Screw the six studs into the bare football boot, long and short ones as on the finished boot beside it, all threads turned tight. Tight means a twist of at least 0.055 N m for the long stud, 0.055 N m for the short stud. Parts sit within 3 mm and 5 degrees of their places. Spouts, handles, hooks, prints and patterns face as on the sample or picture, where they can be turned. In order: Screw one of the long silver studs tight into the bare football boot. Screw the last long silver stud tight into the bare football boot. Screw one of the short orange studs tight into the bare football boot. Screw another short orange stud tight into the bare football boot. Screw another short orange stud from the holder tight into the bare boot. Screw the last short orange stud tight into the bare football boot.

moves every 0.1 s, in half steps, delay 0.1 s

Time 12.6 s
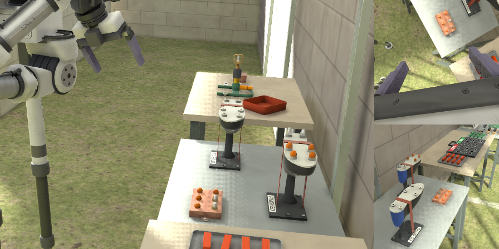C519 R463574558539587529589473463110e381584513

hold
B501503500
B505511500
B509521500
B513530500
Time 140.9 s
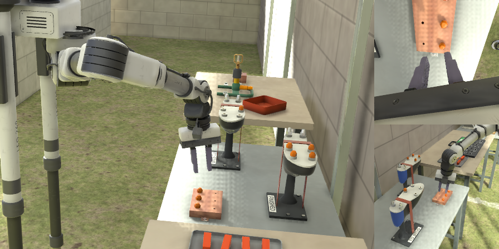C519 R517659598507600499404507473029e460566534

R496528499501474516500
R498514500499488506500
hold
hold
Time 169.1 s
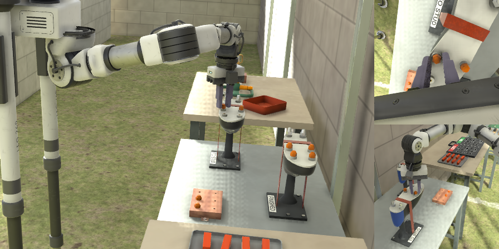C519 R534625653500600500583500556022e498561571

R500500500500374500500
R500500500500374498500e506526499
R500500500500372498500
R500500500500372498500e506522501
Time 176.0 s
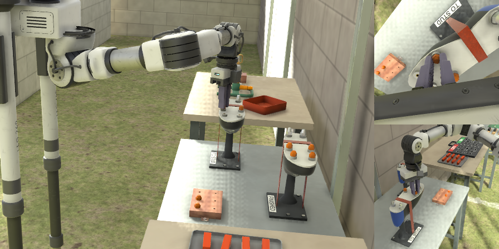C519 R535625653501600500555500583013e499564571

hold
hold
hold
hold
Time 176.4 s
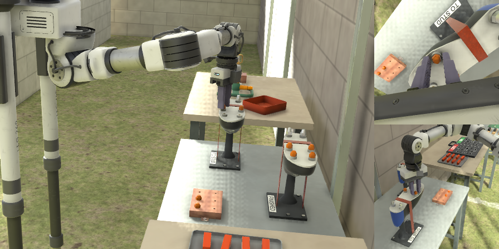C519 R535625653501600500556500583022e499564571

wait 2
R500486500500492500507
R499472496500482498500
R498458477503464484500e474480467
R494458454504448468500e448478431
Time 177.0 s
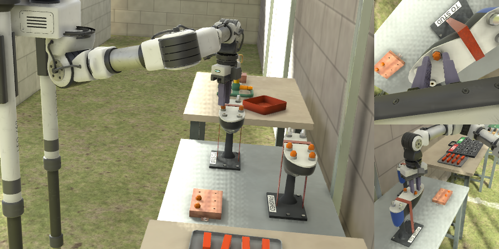C519 R534620652504600501546498589028e497563569

R489468419498432453500e418488395
R483486391489422447500e393508375
R480510374475416449500e378518376
R476530374462412454500e372522391
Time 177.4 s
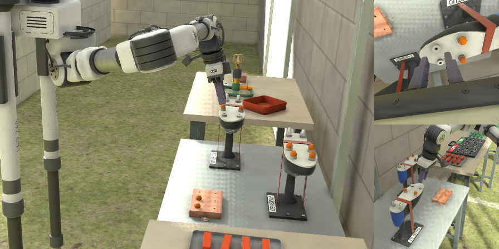C519 R531617632536593505494497600029e477563546

R475548380447408466500e377516414
R473560383439406479500e383504438
R472574387434406494500e398494457
R471584393435408508500e418486473
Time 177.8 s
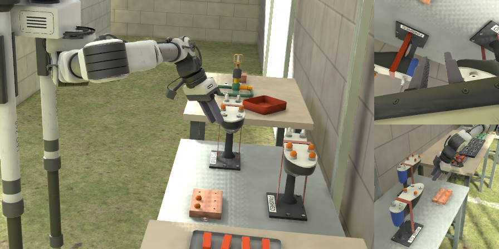C519 R526628609550587498439537570029e454564532

R471594403441408524500e445482488
R469600413449410535500e470480497
R472598430463412544500
R475590447478416551500
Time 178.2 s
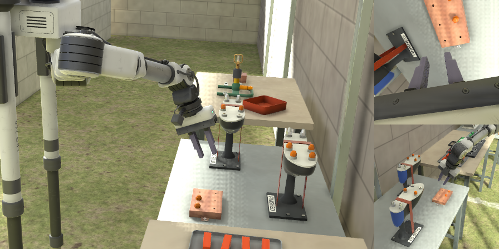C519 R520648591533594493406533506029e446562530

R480576466493424552500
R483562481500436547500
R487546492502454533500
R494532497503470519500
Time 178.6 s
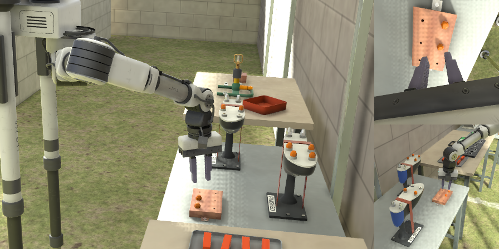C519 R516661586503600499407503463029e453566531

R498516500
hold
R500500500500500500500
R500500500
hold
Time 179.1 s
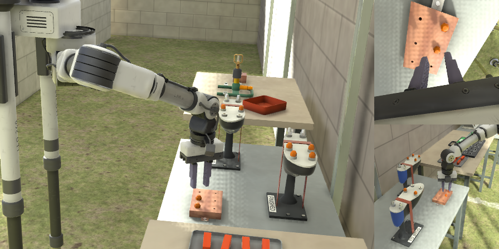C519 R516663586500600500410500457029e454568531

R500506500e504496503
R500518498
R500532498
R500538500
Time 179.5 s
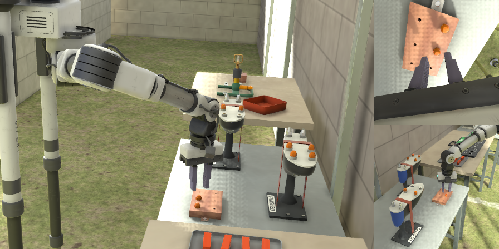C519 R516666586500600500410500457029e455570531

R500536500
R500528500
R498518500500500500471
R500508500
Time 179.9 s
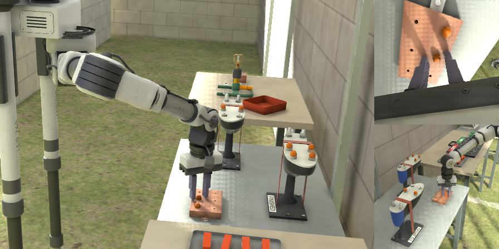C519 R516672586500600501410500457029e456574531

hold
hold
hold
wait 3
R500488500500496500500
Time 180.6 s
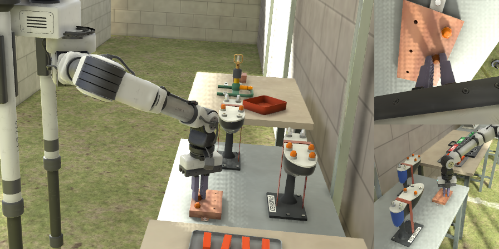C519 R516672586500600501410500457013e456574531

R500474500500488500500
R500454502500476500500e493466505
R501438506500464500500e491456506
R507416516500452500500e492452509
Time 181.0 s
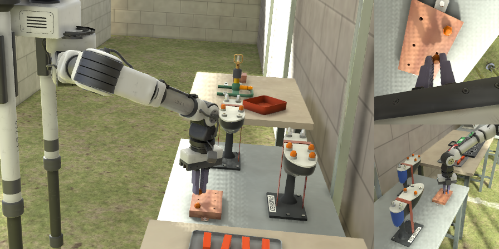C519 R516664586500600500417500444013e455568531

R516402525500444500500e498452512
R523392541500436500500e512468514
R529388552500430500500e526494513
R537392566500426500500
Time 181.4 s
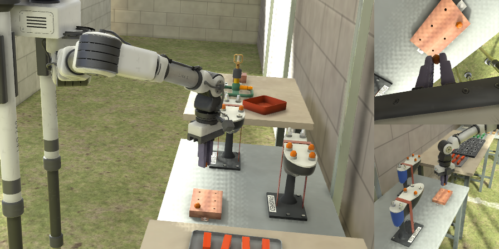C519 R520643594500600500448500415013e456562534

R541400575500426500500
R548412584500424500500e575484546
R552422591500424500500e583486556
R557436598500426500500e590492565
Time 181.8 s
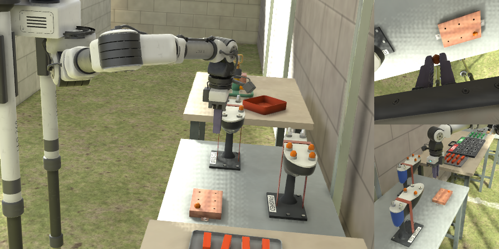C519 R528627607500600500491500400013e466560539

R558450602500428500500e590498574
R553466597500432498500e580504572
R549480586500438498500e569508568
R540492570502448498500e557512557
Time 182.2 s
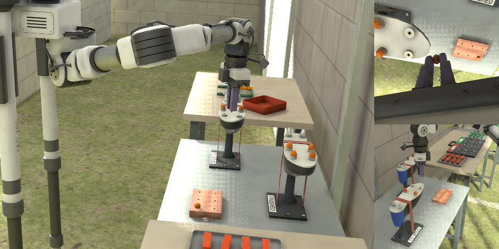C519 R540617629500600500543500410013e487560557

R532498557500456500500e546514549
R523502541500468498500e530510534
R515502527500480498500
R508502514
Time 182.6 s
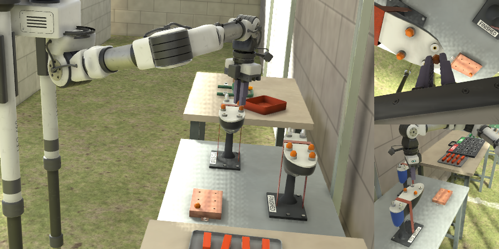C519 R545617637500600500563500422013e493562564

R503500505
R502500500500500500500
hold
R500500500
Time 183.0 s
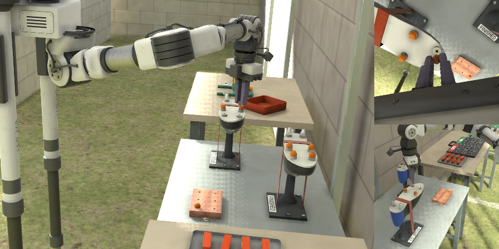C519 R546617638500600500564500423013e494562565

R498506500
R500516500
R500526498500498500500
R500530498
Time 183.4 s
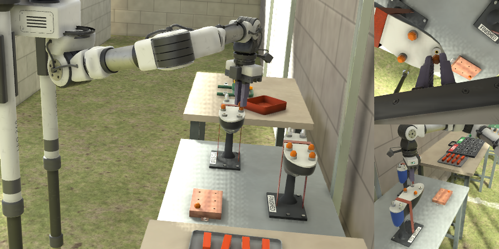C519 R546619638500600500564500423013e495563565

R500526500
R500520500e500502500
R500514500
R500510500
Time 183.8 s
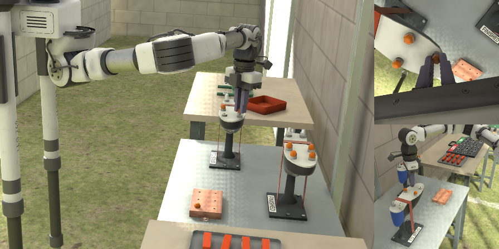C519 R546624638500600500565500424013e495565564

hold
hold
R502502500500546500500
R502502500500594500500e496484501
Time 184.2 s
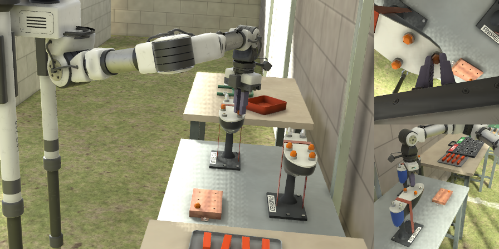C519 R546625638500600500558500419013e495565564

R502502500500624500500e491470502
R502502500500626500500
R502502498502626500500
R502502498502626502500e498500498
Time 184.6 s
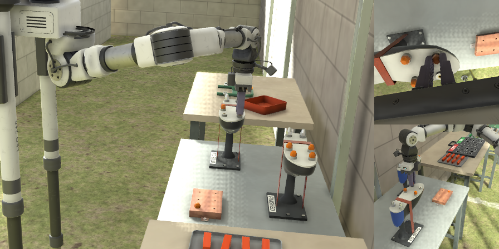C519 R546625638500600500478500403013e494560565

R502502498502626502500
R502502498502626502500e500506498
R502502498502626502500e501508496
R502502498502628502500
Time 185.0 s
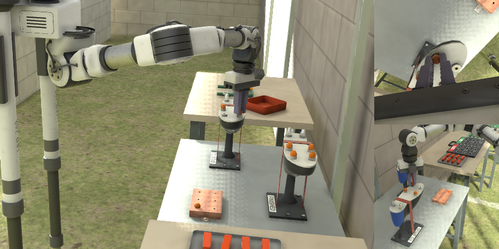C519 R546625638500600500412500453013e494561565

R500502498502628502500e500504498
R500502498502626500500
R500502498502626500500
R500502498502626500500e499502496
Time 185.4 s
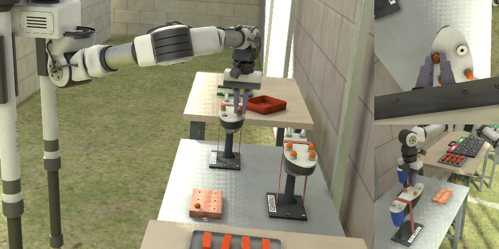C519 R546625638500600499407501536013e494560566

R500502498502626500500
R500502498502626500500
R500502498502626500500e499506496
R500502498502626500500
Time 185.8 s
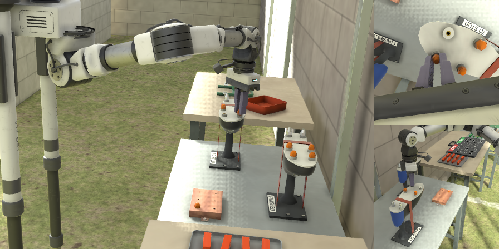C519 R546625638500600499467501594013e494559566

R498502498502626500500
R498502500502626500500e501508496
R500502500502626500500
R500502500502626500500
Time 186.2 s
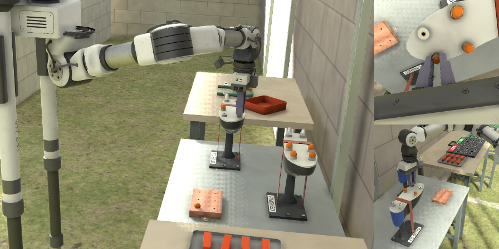C519 R546625638500600499550501586013e494560565

R500502500502626500500e501508496
R500502500502624500500
R500502500502624500500
R500502500502616500510
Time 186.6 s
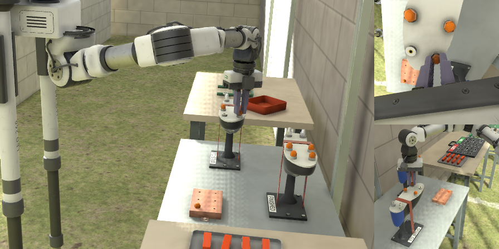C519 R546625638500600499598500518013e494560566

R500502500502578500509e494484501
R500502500502534500500
hold
hold
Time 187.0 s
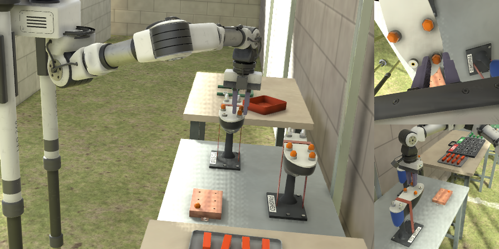C519 R546625638500600499599500483023e493557566

hold
hold
hold
R500500500500450500500
R500498500500402500500e505522495
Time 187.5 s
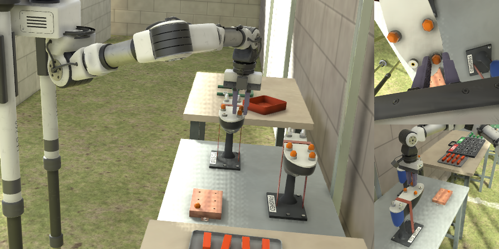C519 R546625638500600500599500485022e493558566

R502500500500376498500
R502500500500374498500e505524495
R500500500500374498500
R500498500498374500500e507524497
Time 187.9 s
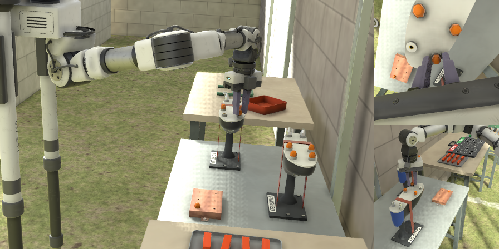C519 R546625638500600500570500572022e495564564

R500500500498374500500
R500500500500372500500e505522497
R500500500500374498500
R500500498500374498500e502516498
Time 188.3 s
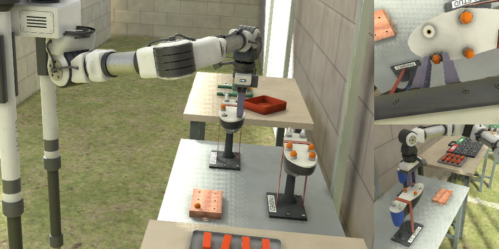C519 R546625638500600500501500600022e496568564

R500500500500374498500
R500500500500374500500e504516501
R500500500500374500500
R500500500498372498500e504516501
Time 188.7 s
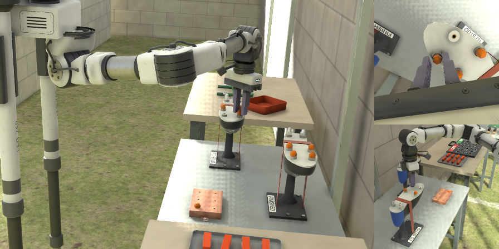C519 R546625638500600500418500557022e497573563

R500500500500372498500
R500500500500374498500e502512500
R500500500500374500500
R500498500500374498500e502512500
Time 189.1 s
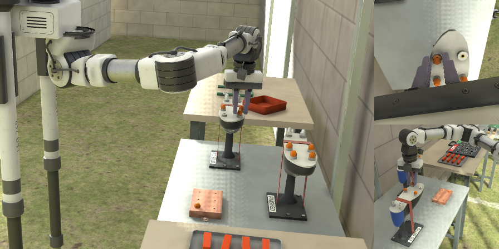C519 R546625638500600500404500473022e497577563

R500498500500372498500
R500500498500374498500e502510500
R500500500500374498500
R500500500500374498500e502510500
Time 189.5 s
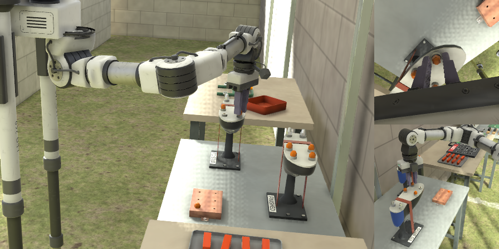C519 R546624638500600501459500409022e498580563

R498500500500372498500
R500500500498382498478e502504502
R500502500500422500500
R500500500500466500500
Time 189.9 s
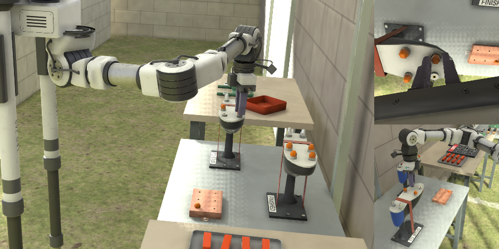C519 R546624638500600500533500405022e498581564

hold
hold
hold
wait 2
R500500498498550500500
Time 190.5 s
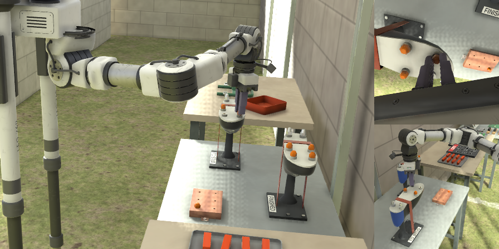C519 R546624639499600501536501407013e498582564

R500500498498598500500e498486500
R500500498498626502500
R500500498498626502500
R500498498500628502500e498484500
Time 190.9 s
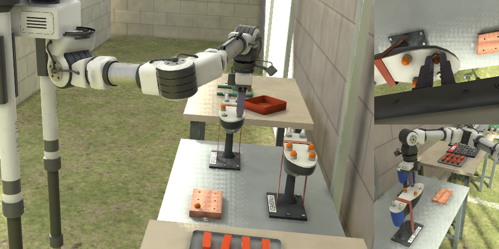C519 R546624639500600501474501404013e498580563

R500498498500626502500
R500498498499626504500e498482500
R500498498501626504500
R500498498501626504500e498480502
